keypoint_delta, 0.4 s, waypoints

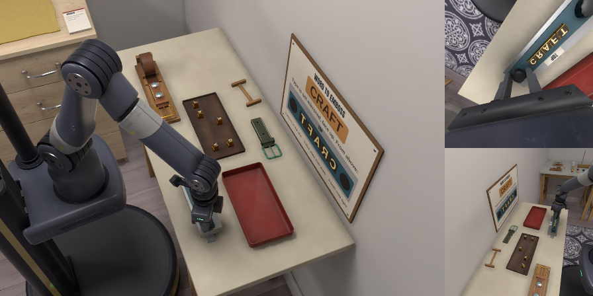R -48 1072 601, 0 100 0, 19 0 98, 32. Base. Camera 1117, 0 78 62, 100 0 0

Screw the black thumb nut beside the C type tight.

R500500501523500517477501480 B500500500
